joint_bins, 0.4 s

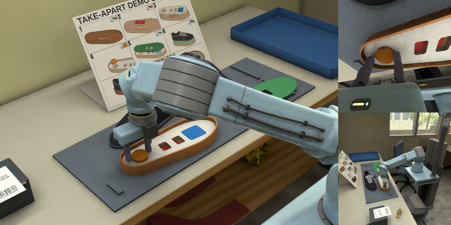R joints -62 60 -62 102 42 71 141, 538 210 48, 0 0 -100, -10 -99 0, 48. Torso joints 506. Base. Camera -282 761 812, 66 -51 -56, -64 -77 -6

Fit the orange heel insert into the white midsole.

125 125 125 125 121 133 133 46 128 128 128 128
